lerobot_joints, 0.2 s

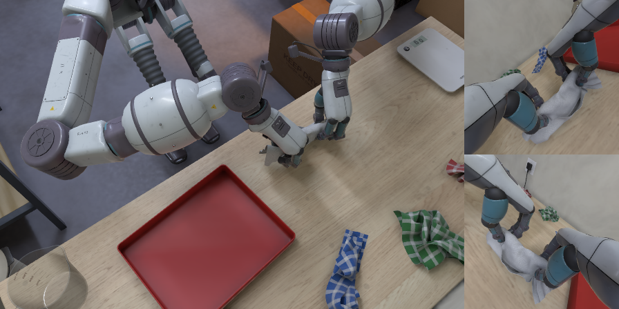R joints 110 44 -64 117 62 -82 51, 730 -68 916, -5 8 -100, 95 31 -2, 0, tips 23 45 153, 30 66 155, 6 61 154. L joints 113 44 -67 117 61 -80 53, 727 61 914, -4 -8 -100, -95 30 1, 8, tips 23 -43 153, 29 -74 154, 6 -70 154. Torso joints 279. Base. Camera 1069 -467 1790, -41 29 -87, 58 82 0
{"right_j1.pos": 110.2, "right_j2.pos": 44.0, "right_j3.pos": -63.7, "right_j4.pos": 116.6, "right_j5.pos": 61.6, "right_j6.pos": -81.7, "right_j7.pos": 50.8, "right_grip.pos": 0, "right_thumb_x.pos": 23.4, "right_thumb_y.pos": 44.5, "right_thumb_z.pos": 152.6, "right_index_x.pos": 29.5, "right_index_y.pos": 66.3, "right_index_z.pos": 154.8, "right_middle_x.pos": 6.4, "right_middle_y.pos": 61.2, "right_middle_z.pos": 153.5, "left_j1.pos": 112.8, "left_j2.pos": 44.4, "left_j3.pos": -67.4, "left_j4.pos": 117.3, "left_j5.pos": 61.3, "left_j6.pos": -80.0, "left_j7.pos": 53.4, "left_grip.pos": 7, "left_thumb_x.pos": 23.1, "left_thumb_y.pos": -43.2, "left_thumb_z.pos": 152.6, "left_index_x.pos": 29.2, "left_index_y.pos": -73.9, "left_index_z.pos": 154.5, "left_middle_x.pos": 5.7, "left_middle_y.pos": -69.8, "left_middle_z.pos": 154.3, "t1.pos": 279.2, "forward.pos": 0.0, "left.pos": 0.0, "turn_left.pos": 0.0}

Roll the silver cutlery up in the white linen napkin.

{"right_j1.pos": 109.5, "right_j2.pos": 43.8, "right_j3.pos": -64.0, "right_j4.pos": 116.0, "right_j5.pos": 61.0, "right_j6.pos": -80.9, "right_j7.pos": 50.3, "right_grip.pos": 0, "right_thumb_x.pos": 22.9, "right_thumb_y.pos": 56.1, "right_thumb_z.pos": 148.9, "right_index_x.pos": 29.1, "right_index_y.pos": 56.4, "right_index_z.pos": 150.9, "right_middle_x.pos": 6.6, "right_middle_y.pos": 58.1, "right_middle_z.pos": 151.9, "left_j1.pos": 112.2, "left_j2.pos": 44.3, "left_j3.pos": -67.6, "left_j4.pos": 116.7, "left_j5.pos": 60.8, "left_j6.pos": -79.4, "left_j7.pos": 52.9, "left_grip.pos": 0, "left_thumb_x.pos": 23.1, "left_thumb_y.pos": -55.7, "left_thumb_z.pos": 148.9, "left_index_x.pos": 29.1, "left_index_y.pos": -64.8, "left_index_z.pos": 151.6, "left_middle_x.pos": 5.8, "left_middle_y.pos": -65.2, "left_middle_z.pos": 152.1, "t1.pos": 279.2, "forward.pos": 0.0, "left.pos": 0.0, "turn_left.pos": 0.0}
